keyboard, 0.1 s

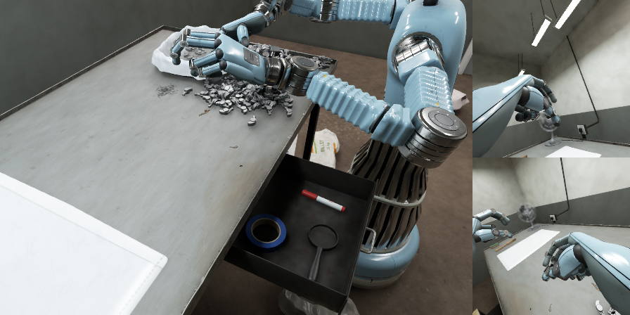R -13 395 820, 13 60 -79, -99 7 -11, 12, tips 16 66 128, 27 95 128, 6 94 128, -10 65 57, -22 62 51. L -103 313 639, -85 51 15, 53 78 34, 39, tips 16 -61 127, 26 -117 127, 7 -117 127, -9 -63 71, -20 -61 62. Camera 776, 0 67 74, 100 1 0

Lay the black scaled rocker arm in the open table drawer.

R> d8 f7 s5 i2 q2 j2 x12 L> a2 r4 s14 x1
